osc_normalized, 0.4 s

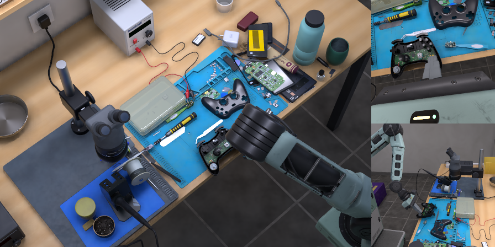R 658 -116 51, 60 -1 -80, 1 -100 1, 0. Camera 123 562 1716, 36 -31 -88, -65 -76 0

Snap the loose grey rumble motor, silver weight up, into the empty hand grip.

[0.007, 0.001, -0.033, 0.000, 0.000, 0.000, 1.00]
